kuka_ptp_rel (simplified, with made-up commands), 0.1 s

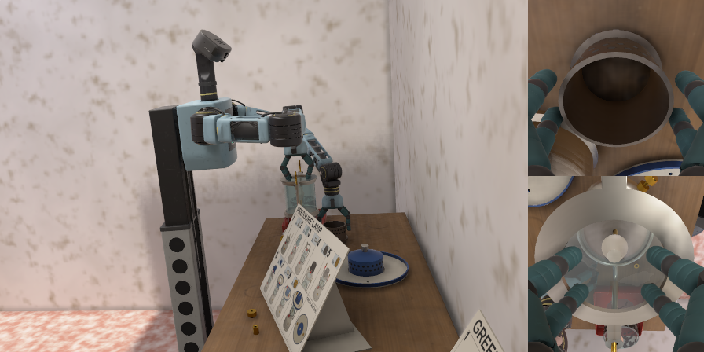R joints 87 32 -87 122 -92 92 95, 347 -51 1041, 0 0 -100, -100 7 0, 51, tips 19 -35 131, 19 32 131, -19 31 131, -19 -33 131. L joints 75 17 -115 75 -98 59 58, 472 75 801, 0 0 -100, 100 -9 0, 96, tips 19 56 131, 19 -56 131, -19 -56 131, -19 56 131. Torso joints 775. Base. Camera 342 -1699 1414, -7 97 -21, 99 5 -9

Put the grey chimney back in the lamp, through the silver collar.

R: GRIP(111.5)
L: GRIP(89.0)
L: SET_thumb({thumb_x 0.0, thumb_y -6.2, thumb_z 0.0})
L: SET_index({index_x 0.0, index_y 4.2, index_z -0.2})
L: SET_middle({middle_x 0.0, middle_y 4.8, middle_z 0.1})
L: SET_ring({ring_x 0.0, ring_y -4.9, ring_z 0.2})
